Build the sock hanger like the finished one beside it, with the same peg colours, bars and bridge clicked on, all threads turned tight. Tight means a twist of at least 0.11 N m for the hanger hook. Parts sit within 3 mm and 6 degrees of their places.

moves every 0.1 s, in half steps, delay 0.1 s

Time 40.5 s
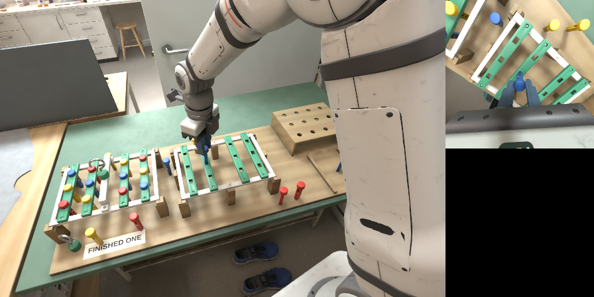C545 R482619369500600501549499587021e525505308

hold
R500522500
R500544500
R500562500
R500564500
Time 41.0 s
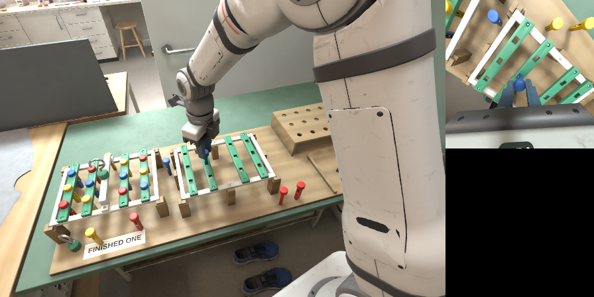C545 R482626369500600501549499587021e523507311

R500554500
R500538500
R500522500
hold
hold
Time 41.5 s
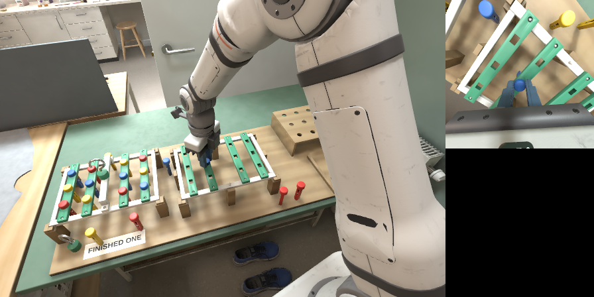C545 R482633369500600501549499587021e521510314

R500506500
R500502500500500498515
hold
R500500500
hold
hold
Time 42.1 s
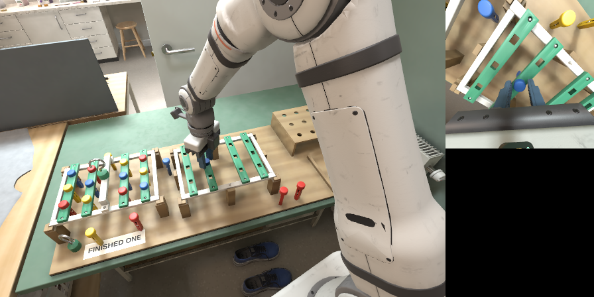C545 R482633369501600501549499587036e521510314

hold
R498498500
R498490500
R496476500
R488456503500490502500
R472442504500476502500
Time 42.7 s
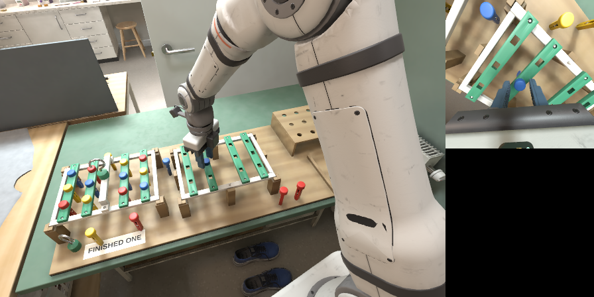C545 R481630370500600501549499587036e522508312

R443454511500456500500
R417474517500436500500
R397498522498420500500
R392512525498416500500
R403534522500424500500
